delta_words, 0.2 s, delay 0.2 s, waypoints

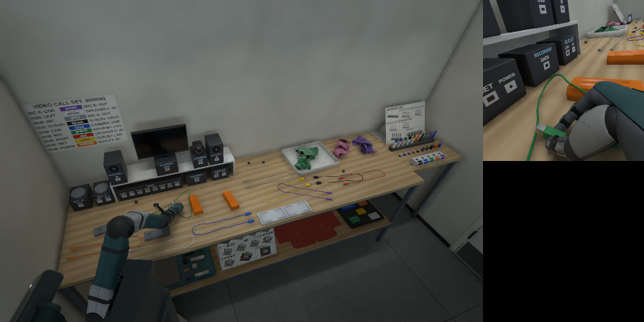R -367 1267 1022, -38 64 66, 86 -1 51, 1, tips 18 35 125, 17 57 125, 7 45 63. Base. Camera 1282, 2 66 75, 100 -3 0

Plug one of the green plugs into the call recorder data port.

R left 4 down 3 away 6 tipaway 9 cw 4 tipleft 5 close 1t500516494i502485494m500500501 B500500500
